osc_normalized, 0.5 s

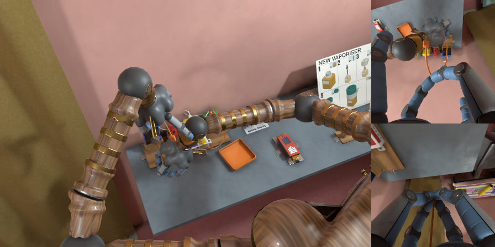R 652 290 183, 19 46 -87, -45 83 34, 5, tips 0 -11 179, 14 0 179, 1 13 179, -11 0 178. L 627 275 539, 27 -25 -93, -36 87 -34, 0, tips 0 7 164, 115 0 177, 0 -8 164, -116 0 177. Base. Camera -44 514 1425, 54 -27 -80, -51 -86 -6

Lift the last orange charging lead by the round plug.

[0.077, -0.194, 0.240, 0.000, 0.000, 0.000, 1.00, 0.000, 0.000, 0.000, 0.000, 0.000, 0.000, 0.000, 0.000, 0.000, 0.000, 0.000, 0.000, -0.050, 0.157, -0.128, 0.009, -0.043, 0.006, 1.00, 0.000, 0.000, 0.000, 0.000, 0.000, 0.000, 0.000, 0.000, 0.000, 0.000, 0.000, 0.000, 0.000, 0.000, 0.000]
